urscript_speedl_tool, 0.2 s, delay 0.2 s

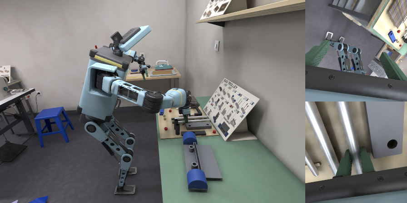R 198 601 965, 8 100 1, 2 0 -100, 19. L -102 446 1650, 22 81 -54, 31 -58 -75, 110. Base. Camera 1403, -3 40 91, 100 7 0

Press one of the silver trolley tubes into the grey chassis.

speedl(in_tool([0.002, 0.022, -0.103, -0.02, 0.09, 0.04]), a=5) # right
rq_move(255) # right
speedl(in_tool([0.000, 0.000, 0.000, 0.00, 0.00, 0.00]), a=5) # left
rq_move(0) # left
set_base([0.000, 0.000, 0.00])
